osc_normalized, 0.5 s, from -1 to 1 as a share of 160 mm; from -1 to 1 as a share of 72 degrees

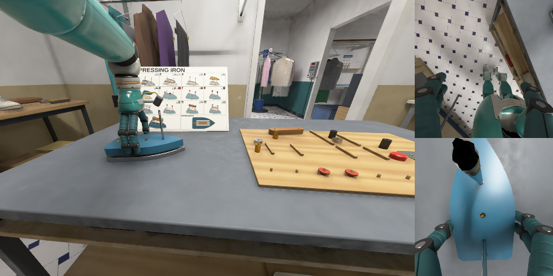R 563 -247 41, 0 0 -100, -68 73 0, 100, tips 0 -60 146, 12 57 147, -12 57 147. L 338 155 307, 0 0 -100, 0 -100 0, 126, tips 0 75 145, 12 -74 147, -12 -74 147. Base. Head -52 23. Camera 165 -73 212, 57 -72 -39, -78 -62 0

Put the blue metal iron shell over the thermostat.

[-0.003, -0.004, -0.016, 0.000, 0.000, 0.000, -0.57, 0.000, -0.189, 0.003, 0.000, 0.143, 0.002, 0.000, 0.156, 0.003, 0.000, 0.000, 0.000, 0.000, 0.000, 0.000, -1.00, 0.000, 0.000, 0.000, 0.000, 0.000, 0.000, 0.000, 0.000, 0.000, 0.000, 0.000, 0.000, 0.000, 0.000]
